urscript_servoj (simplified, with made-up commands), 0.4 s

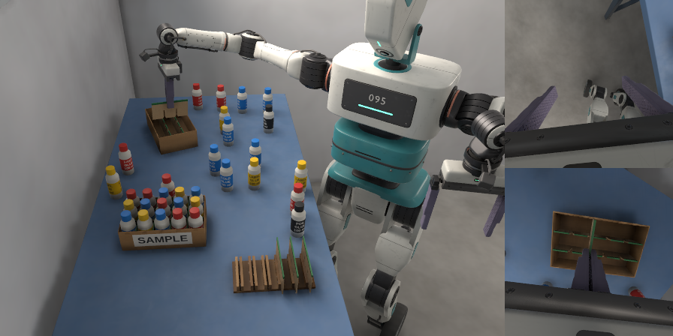R joints 99 108 -83 75 -97 101 -2, 218 -733 147, 6 -4 -100, -54 -84 0, 2. L joints 143 64 -126 119 115 -92 74, 360 300 213, 0 0 -100, 42 -91 0, 128. Torso joints 366. Base. Camera 1226 332 919, -66 -46 -60, -57 82 0
right: servoj([1.7332, 1.8873, -1.4436, 1.3052, -1.6938, 1.7544, -0.0348])
right: rq_move(251)
left: servoj([2.4986, 1.1232, -2.1932, 2.0856, 2.0043, -1.6035, 1.2863])
left: rq_move(0)
set_torso([0.366])
set_base([0.000, 0.000, 0.0000])

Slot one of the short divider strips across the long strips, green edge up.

right: servoj([1.7242, 1.8936, -1.4758, 1.3089, -1.6799, 1.7159, -0.0333])
right: rq_move(255)
set_base([0.000, 0.000, -0.0004])
